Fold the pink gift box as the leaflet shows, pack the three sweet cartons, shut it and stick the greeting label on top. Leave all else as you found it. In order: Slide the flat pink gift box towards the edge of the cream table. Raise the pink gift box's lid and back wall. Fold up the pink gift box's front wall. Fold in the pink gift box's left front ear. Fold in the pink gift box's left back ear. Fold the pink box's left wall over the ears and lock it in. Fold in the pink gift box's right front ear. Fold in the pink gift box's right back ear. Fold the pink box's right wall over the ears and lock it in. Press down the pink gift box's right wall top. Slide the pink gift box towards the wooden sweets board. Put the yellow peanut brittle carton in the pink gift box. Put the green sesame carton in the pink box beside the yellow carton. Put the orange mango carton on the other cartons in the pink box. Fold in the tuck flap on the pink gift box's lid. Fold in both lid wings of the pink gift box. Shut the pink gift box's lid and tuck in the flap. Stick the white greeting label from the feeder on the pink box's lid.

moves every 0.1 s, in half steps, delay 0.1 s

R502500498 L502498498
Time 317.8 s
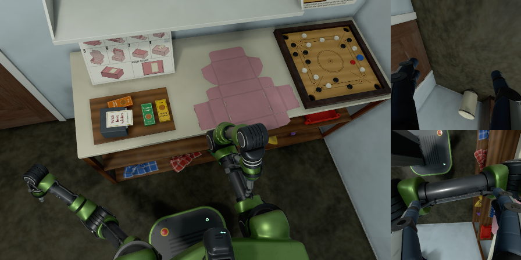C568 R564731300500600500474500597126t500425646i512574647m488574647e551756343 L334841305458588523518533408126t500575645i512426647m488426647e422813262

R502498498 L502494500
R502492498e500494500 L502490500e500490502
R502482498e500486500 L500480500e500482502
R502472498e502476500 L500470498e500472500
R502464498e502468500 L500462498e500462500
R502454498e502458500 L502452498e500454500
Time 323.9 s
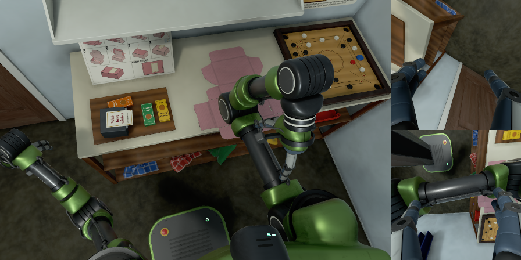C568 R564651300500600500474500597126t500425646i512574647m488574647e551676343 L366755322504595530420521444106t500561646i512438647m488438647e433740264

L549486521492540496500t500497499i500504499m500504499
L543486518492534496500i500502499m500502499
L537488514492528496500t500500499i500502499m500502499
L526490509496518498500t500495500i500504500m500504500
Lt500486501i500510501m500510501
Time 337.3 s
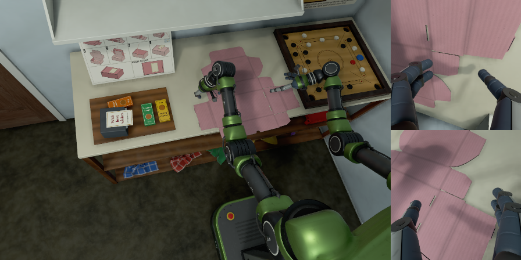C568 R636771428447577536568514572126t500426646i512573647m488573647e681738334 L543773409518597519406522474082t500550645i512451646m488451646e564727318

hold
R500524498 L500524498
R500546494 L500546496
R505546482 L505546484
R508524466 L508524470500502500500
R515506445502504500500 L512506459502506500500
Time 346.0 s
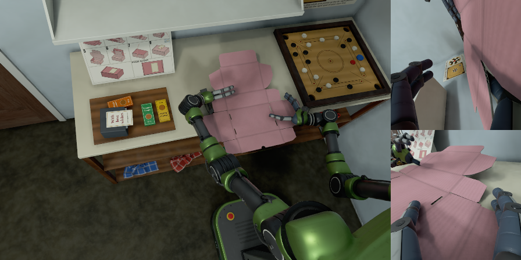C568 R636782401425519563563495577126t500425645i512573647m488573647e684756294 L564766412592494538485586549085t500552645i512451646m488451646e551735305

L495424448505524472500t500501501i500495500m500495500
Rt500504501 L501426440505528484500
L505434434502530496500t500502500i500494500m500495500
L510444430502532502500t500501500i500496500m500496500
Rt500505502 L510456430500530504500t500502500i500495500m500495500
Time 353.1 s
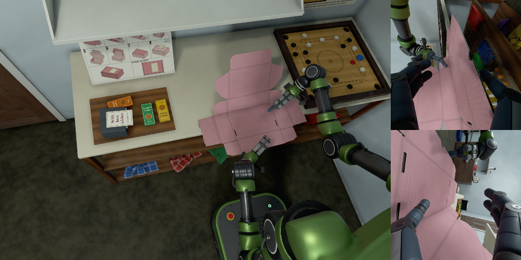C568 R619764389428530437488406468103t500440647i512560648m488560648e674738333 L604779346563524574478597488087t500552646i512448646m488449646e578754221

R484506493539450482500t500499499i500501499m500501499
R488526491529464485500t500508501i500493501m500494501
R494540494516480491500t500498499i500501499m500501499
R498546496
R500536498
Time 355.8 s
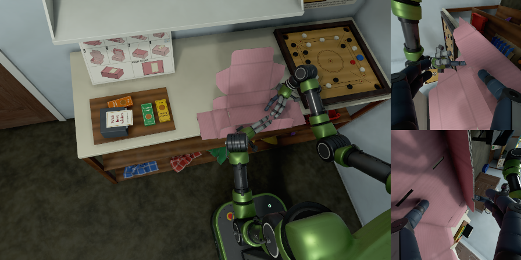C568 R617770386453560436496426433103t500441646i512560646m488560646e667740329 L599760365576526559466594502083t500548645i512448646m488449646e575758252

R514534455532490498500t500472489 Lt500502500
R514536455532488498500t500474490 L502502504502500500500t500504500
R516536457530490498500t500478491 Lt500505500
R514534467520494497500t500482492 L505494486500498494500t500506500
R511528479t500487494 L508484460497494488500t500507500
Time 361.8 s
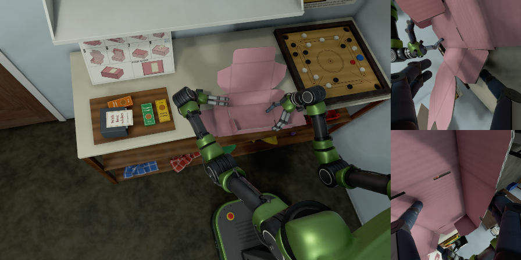C568 R620775377458582461506459409112t500430644i512557647m488561647e672752307 L556771399593534514463577552087t500553646i512448646m488449646e548735305

L510500468
L521498439
L534484420
L544468422
L561462437t500500499
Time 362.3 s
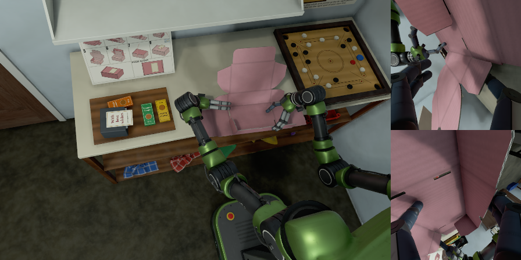C568 R620775377458582461506459409111t500431644i512557647m488561647e672752307 L559770390592535515463577552088t500553646i512448646m488449646e554744294

L580466456500502498500
L593480483
L596496507
L586514533
L572528548t500498501
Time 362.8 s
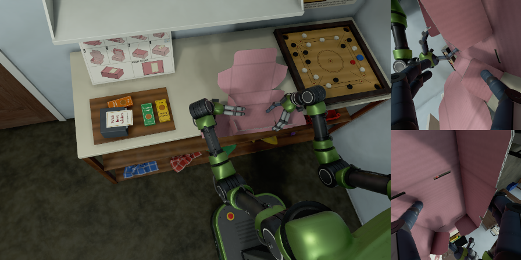C568 R620775377458582461506459409111t500431644i512557647m488561647e672752307 L576765385593535515463577552088t500554645i512448646m488449646e562748289

L546524540t500498501
hold
L508504506
L496498496t500501500
L473484475
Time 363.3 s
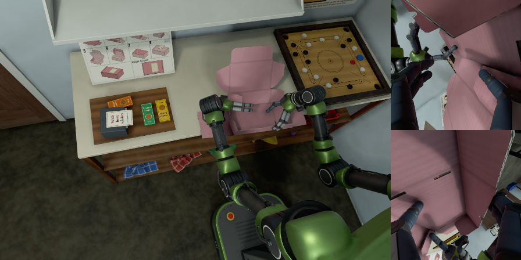C568 R620775377458582461506459409111t500431644i512557647m488561647e672752307 L584769391593534514464577552086t500551646i512448646m488449646e563747292

L444472453
L414474454t500502500
L395486469
L388494488498500502500
L394498505496500504500
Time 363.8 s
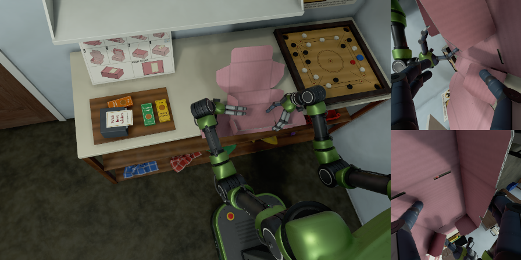C568 R620775377458582461506459409111t500431644i512557647m488560647e672752307 L572765384593534515463577552087t500553646i512448646m488449646e559748289

L403506521490498507500
L410518537486496509500
L415526548483494513500
L423530548483492513500
L446520535
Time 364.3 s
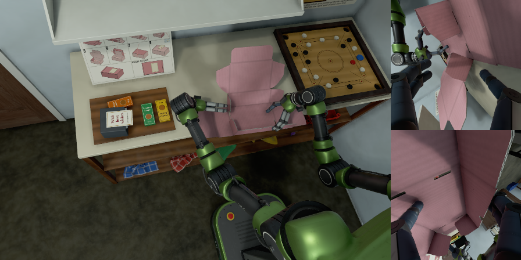C568 R620775377458582461506459409111t500431644i512557647m488561647e672752307 L550767389591539513459579546088t500553646i512448646m488449646e549740298

L471510517494496506500
hold
L500500500
hold
hold
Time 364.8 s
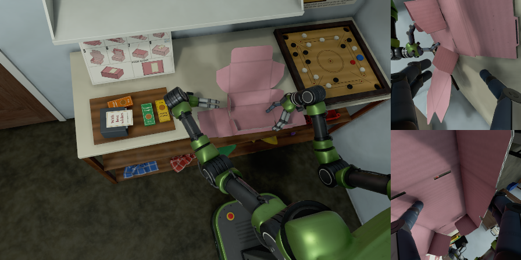C568 R620775377458582461506459409111t500431644i512557647m488560647e672752307 L543770393589543514455580541088t500553646i512448646m488449646e544734303

L505516486500498502500
L506528470500496500500
L504528460
L502514460500498500500
L504508458
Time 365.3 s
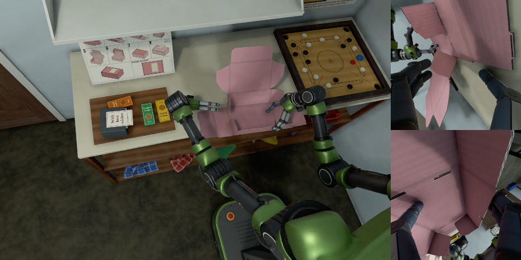C568 R620775377458582461506459409111t500431644i512557647m488560647e672752307 L544773390589544515454579540084t500550646i512448646m488449646e546738300

Rm500497500 L504506458t500505499
L504506458t500507499
L504506460
L504506470t500508499
L503504480t500509499
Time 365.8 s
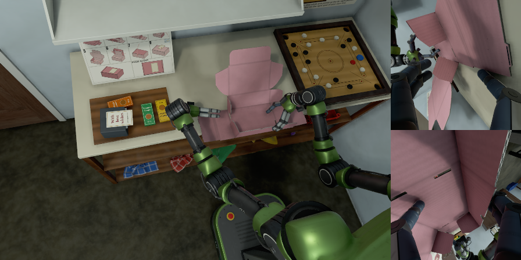C568 R621775377458582460506459409108t500434644i512557647m488560646e672752307 L544773381588544516453578541083t500549646i512448646m488449646e549743292

L503486490t500509499
L503468488496500498500t500509499
L504456456493492490500t500508499
L510456416489484479500t500501500
L517470373486474469500t500496501
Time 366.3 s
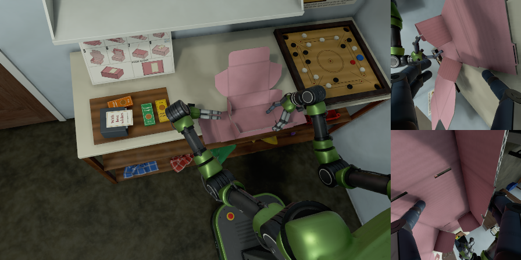C568 R621775377458582460506459409107t500435645i512557647m488560646e672752307 L545768376589542517455581538093t500558644i512448646m488449646e550746287

L520486349484470463500t500496501i500498500m500498500
L520506343482466459500
L520526353482466457500
L514560387484464455500
L508592420488464457500t500501500i500498500m500498500
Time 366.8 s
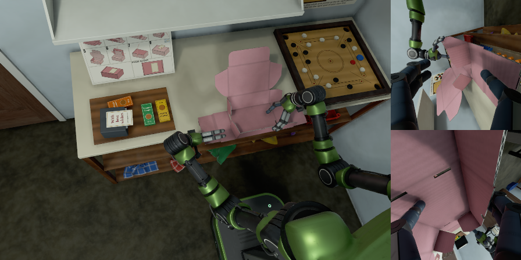C568 R621775377458582460505459409107t500434645i512557647m488559646e672752307 L549768347591520536471594519091t500555645i512447646m488447646e564757261

L502628452490462457500
L500650468492460458500t500502500i500497500m500497500
L499664474492458458500t500502500i500498500
L499658476490460461500
L501614482491472474500
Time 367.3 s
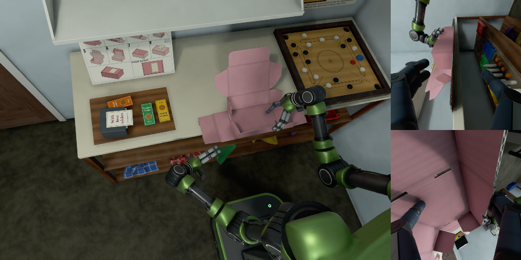C568 R621775377458582460505459409107t500435645i512557647m488560646e672752307 L549792338582497557497599510095t500556646i512444647m488445646e571758253

L501560490495484488500
L502518496
hold
hold
L500500500500500500500
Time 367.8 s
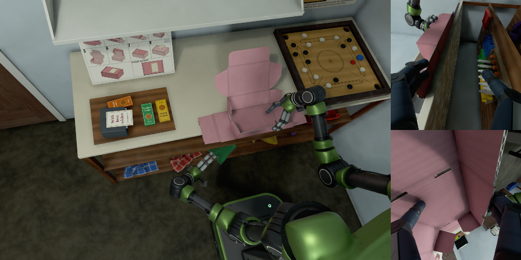C568 R621775377458582460505459409107t500435645i512557647m488560646e672752307 L549807336573490568507599507096t500557646i512444647m488444646e571758252

L500500500
hold
hold
R501522490 L490496536
R501526490 L482492569500502500500
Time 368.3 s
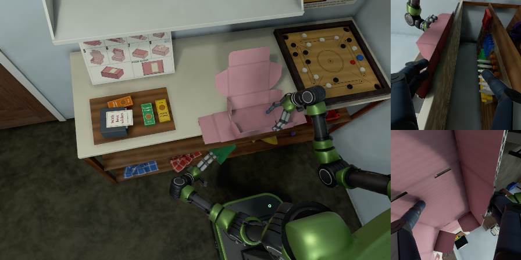C568 R621775377458582461505459409107t500435645i512557647m488560646e672752307 L549807337573490568508599507096t500557646i512444647m488444646e570758253

L475490591
L478486585500504500500
Rt500503501i500499500 L485460559500506500500
Rt500502501 L492430530500508502500
L505406510500510504500
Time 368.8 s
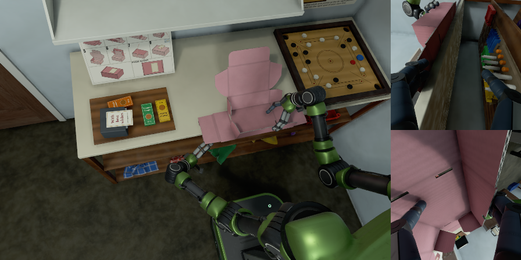C568 R621775377458582462505460408105t500436645i512557647m488560646e672752307 L545802352575489565508599507096t500557646i512444647m488444646e561756262

Rt500501501 L516398505500510504500t500499500i500501500m500501500
Ri500501500 L526398507498514508500t500497500i500502500m500503500
Rt500501501 L533402512497516514500t500499500i500499500m500501500
L541404518499518520500
Rm500496501 L551410523501518526500t500499500i500499500m500501500
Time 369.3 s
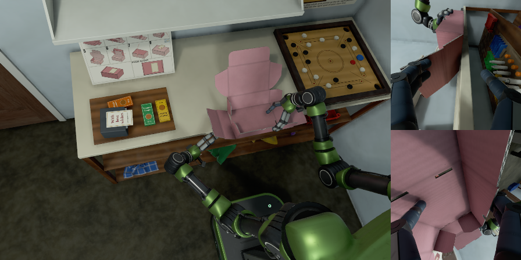C568 R621775377458582462506460408107t500436645i512557647m488562646e672752306 L549782354581496558502600505091t500555645i512448647m488446646e564757260

L561418529500518530500i500498500
L564430539502518532500t500497500i500501500m500504500
L549452561511516523500i500501500m500503500
L526474581519514513500i500502500
L509490597526512503500t500498500i500502500m500502500
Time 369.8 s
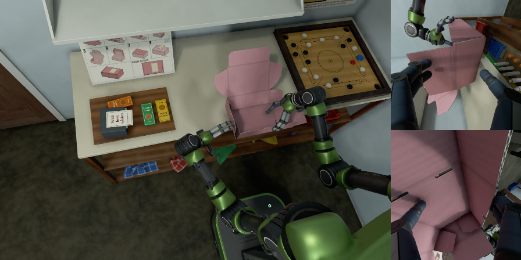C568 R621775377458582462506460408106t500436645i512557647m488561646e672752306 L560767364588511547482598510087t500553645i512449647m488449646e563756266

L499496604528510499500t500498500i500503500
L497500604528510497500t500497500m500502500
L497500604528510499500i500502500m500502500
L501502596534512504500t500497500i500502500m500502500
L505504588540514506500i500503500m500503500
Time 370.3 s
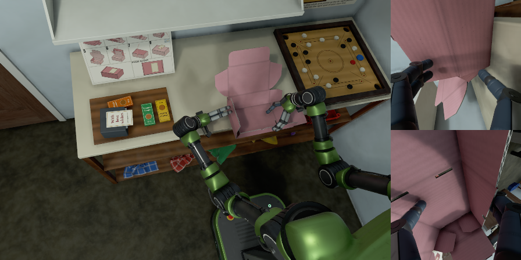C568 R621775377458582462505460408106t500436645i512557647m488561646e672752306 L559766384591502541485594530082t500550645i512452647m488451646e557751280

L512506573544518506500t500498500
L521506557544524502500t500498500i500503500m500503500
L534504534536530496500t500499500i500501500m500501500
L544496508524534491500
L545482472504528494500
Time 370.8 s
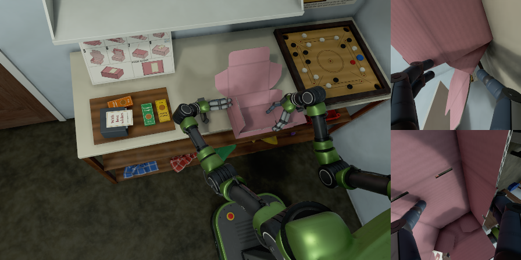C568 R621775377458582462505460408106t500436645i512557647m488561646e672752306 L564767396598492520494580560077t500548645i512453646m488453646e550739299

L537470444490516501500
L527474447488506505500
hold
hold
hold
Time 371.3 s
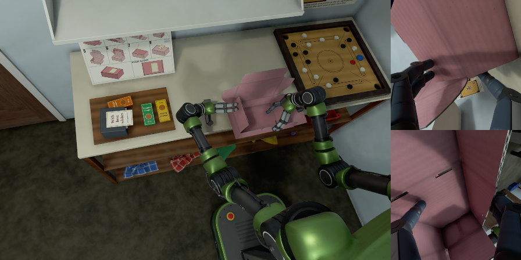C568 R621775377458582462505460408106t500436645i512557647m488561646e672753306 L569763389599493514497582557079t500549645i512454646m488453646e553743294

L504500498
L504500498498500500500
L508498496500498508500t500498500
L512498493501494520500i500500501
L518498491504488532500t500497500
L523498489508484540500
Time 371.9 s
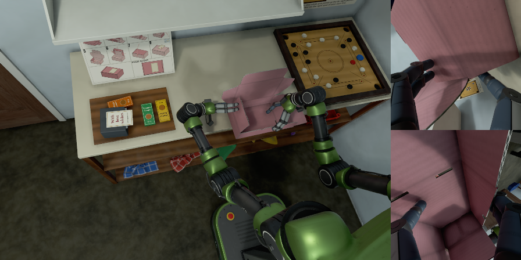C568 R621775377458582462505460408106t500436645i512557647m488561646e672752306 L570763388599500515491582557079t500549645i512453647m488453646e555746291

L524500491510482543500
L524502491512482541500
L522506493512482541500t500497501
L522508493512480541500
L520512493512480541500t500497501i500502500
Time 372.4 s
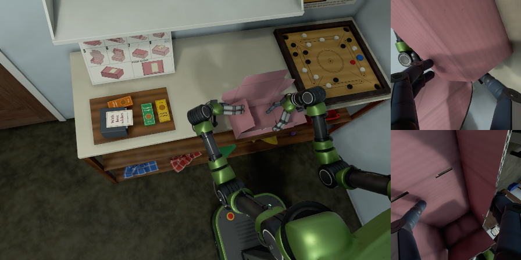C568 R621775377458582462506460408106t500436645i512557647m488561646e672752306 L573764387592527528461570560078t500548646i512452647m488453646e562751282

L520514495514480541500
L518518495514480541500t500497500
L516520497514480541500i500502500
L512522497512480541500
L510522495512480541500t500499500
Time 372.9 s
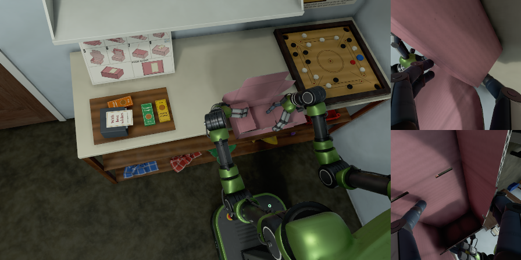C568 R621775377458582462506460408106t500436645i512557647m488561646e672752306 L576767387578547542437551559077t500547646i512453647m488453646e568755274

L496518498506478536500
L474510503496472534500
L466502500485466527500
L474498491477462523500t500499499
L495498476473462517500t500501499
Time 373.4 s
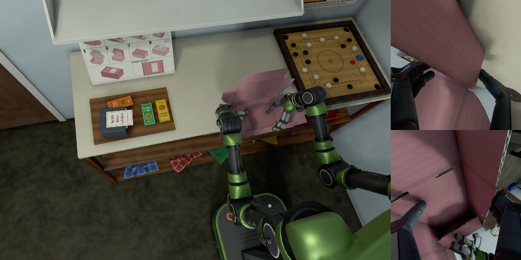C568 R621775377458582462506460408106t500436645i512557647m488561646e672752306 L574770388555565553418531547077t500546646i512452647m488453646e572756270

L510498466473460515500i500505499
L516500463473462513500t500498500i500501500m500502500
L518500467477464511500t500497500
L516500471480466509500
L515500473480468509500t500498500
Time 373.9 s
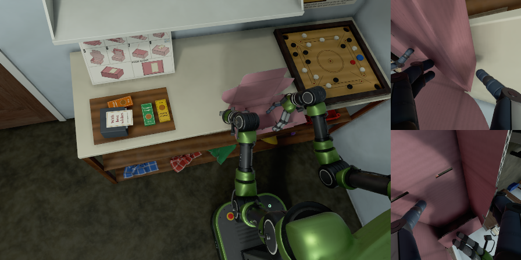C568 R621775377458582462506460408106t500436645i512557647m488561646e672752306 L575770381531580551405528513074t500545645i512452647m488455646e576756272

L513500475480468509500m500501500
L515500475480468509500
L511500479484474507500
L507500486
L502502494496494502500t500498500i500503500m500503500
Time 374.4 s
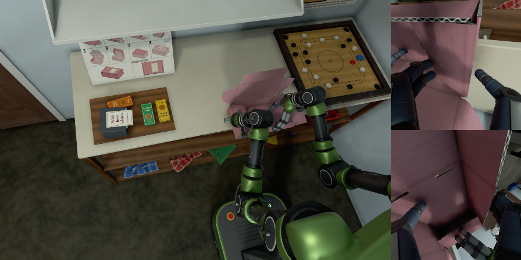C568 R621775377458582462506460408106t500436645i512557647m488561646e672752306 L577770376516587546403524489073t500544645i512452647m488455646e578755275

hold
Lt500498500
hold
Lt500499500
L500504498500498502500t500495500i500505500m500503500
L500510496496496508500
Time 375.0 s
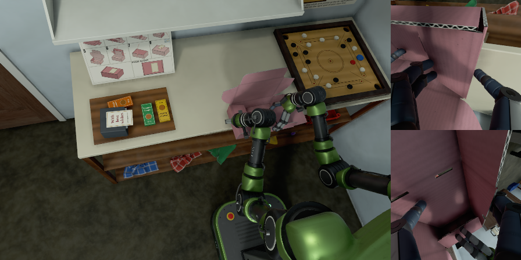C568 R621775377458582462506460408106t500436645i512557647m488561646e672752306 L577770375515588545404523486069t500541645i512453647m488458646e579755276

L500518494493492514500t500495500i500507500m500505500
L500522496491492516500t500495500i500508500m500505500
L498524496491492516500t500495500i500508500m500505500
L496522496491494514500t500495500i500508500m500505500
L494520498491496512500t500495499i500507500m500505500
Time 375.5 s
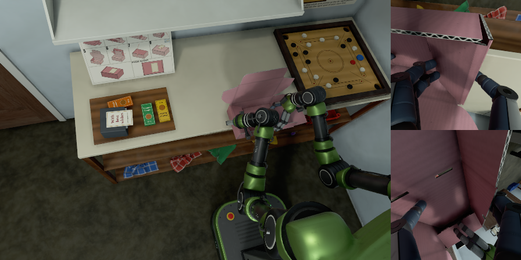C568 R621775377458582462506460408106t500436645i512557647m488561646e672752306 L577774374503592540403513480054t500533645i512459646m488465646e580754277

L494518498493496512500t500496499i500507500m500505500
L494518498493496510500t500496499i500507499m500505499
L492516498494498508500t500496500i500506500
L492512498t500496500i500506500m500504500
hold
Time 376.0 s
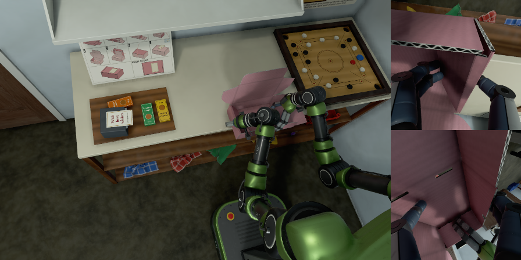C568 R621775377458582462506460408106t500436645i512557647m488561646e672752306 L575778374497594535403506477042t500527644i512466646m488471646e581754278

L498504500500500502500t500497500i500505500m500504500
Lt500497500i500505500m500504500
L500502500t500497500m500504500
R500500500500500500500 L500500500500500500500t500497500i500505500m500504500
Lt500496499i500505499m500505499
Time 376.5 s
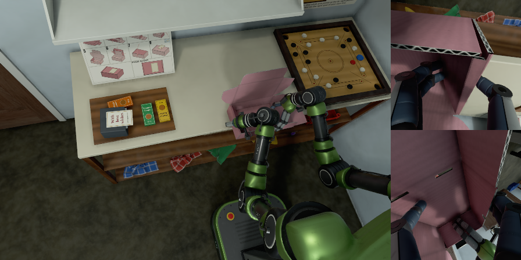C568 R621775377458582462506461408106t500437645i512557647m488561646e672753306 L575778373496594535403505477035t500524645i512470647m488474646e581754278

Lt500495499i500506499m500505499
Lt500494499i500506499m500506499
Lt500493498i500506499
Rt500501500i500499499m500496500 Lt500492498i500506499m500506499
R498508492490502499500i500499500 L498500498t500491498i500507499m500506499
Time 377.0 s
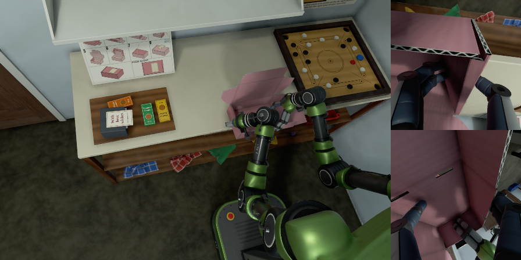C568 R621775377458582462506461408105t500437646i512557647m488560646e672753306 L575778374497594535403505477029t500522644i512474646m488478646e581754278

R497518488482502497500 L496500496t500490497m500507498
R497520486480502497500 L494502496498498502500t500489497i500507499m500507499
R497522486m500498501 L494504496498498506500t500489496i500507498m500508498
L494506498498496508500t500489496i500507498m500508498
Rt500503502i500501500 L492506498498498508500t500489496i500509498m500511497
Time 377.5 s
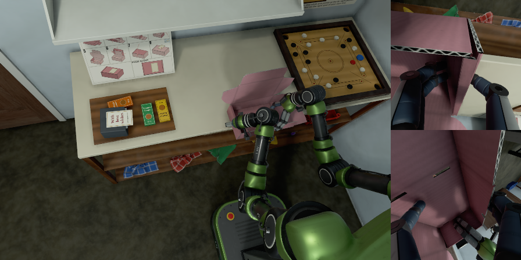C568 R620775377458581460505458409106t500435644i512556647m488560646e672752307 L574779373495594534403503476022t500517644i512477646m488480646e581754278

Rt500502501 L488508495498498506500t500488496
L484510495498498504500i500510498m500512497
L482510495t500488495i500512497m500513496
Rt500503501 L480510495498498498500t500488495i500514496m500515495
L476510493500498498500i500516496m500517495
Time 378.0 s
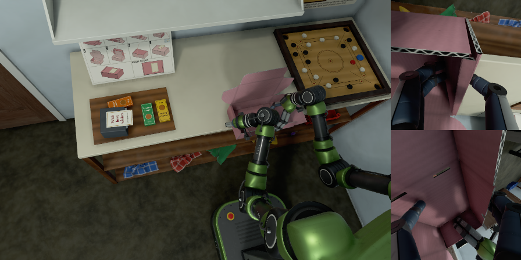C568 R620775377457581460505459409107t500435644i512557647m488560647e672752307 L574779373493594534403501476021t500514643i512475646m488478646e581754278

Rt500502501 L474510493500498496500t500489495i500517495m500519494
L474510493500498498500t500487494m500518495
L474510493498498498500t500487494
L476510493498498498500t500487494i500519495m500520494
hold
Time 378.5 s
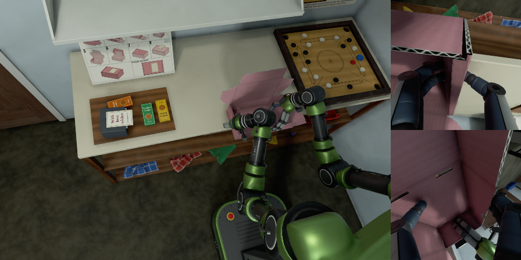C568 R620775377457581460507459409105t500437645i512557647m488561646e672752307 L571779372497594535403506476020t500510642i512473646m488475647e579754276

Lt500488494i500522494m500523493
Lt500487493i500523493
Lm500525492
hold
hold
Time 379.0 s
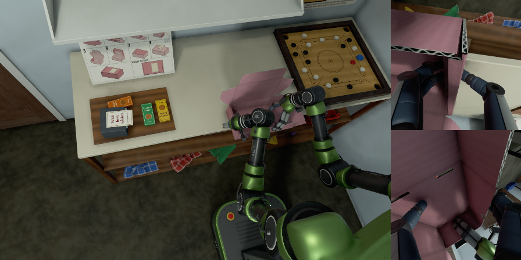C568 R620775377457581460507458409105t500438645i512557647m488562646e672752307 L571779372498594535403507476019t500510642i512472647m488474646e579754276

L480508495
L476506493500496500500
L472506493500496498500
L472504493
L478504493498498500500
Lt500493497i500520494m500523493
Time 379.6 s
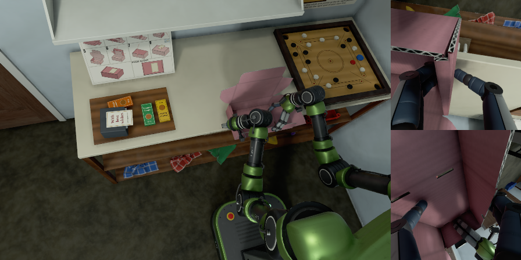C568 R619775377457581460507458409104t500438645i512557647m488562646e672752307 L569779372499593536403509476008t500503638i512478646m488478646e578755275

hold
hold
hold
L498504498497500510500m500522492
L508506500495500518500
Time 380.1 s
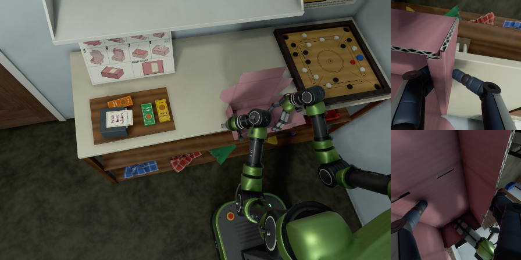C568 R619775377457581460507458409104t500438645i512557647m488562646e672752307 L568779371500594535403509476004t500501638i512480646m488480646e578755275

L512500501495500518500i500517494m500521493
L510494501i500514495m500518494
L506490500i500512496m500515495
L502488500t500489495i500512496m500515495
L502488500t500491496i500509497m500512496
